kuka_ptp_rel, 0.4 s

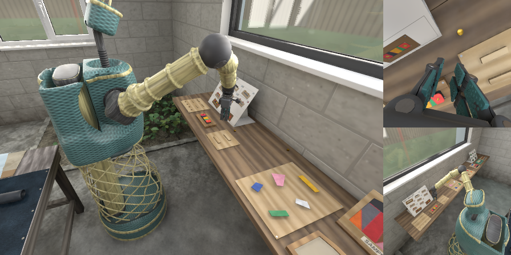R joints 135 33 31 111 120 53 97, 701 -219 90, 1 0 -100, -76 -65 -1, 24. Torso joints 598. Base. Camera 32 -1070 733, 36 74 -57, 90 -44 1

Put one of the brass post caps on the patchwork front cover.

PTP_REL {A1 -4.31, A2 8.61, A3 3.36, A4 -8.68, A5 -4.41, A6 7.24, A7 -43.07}
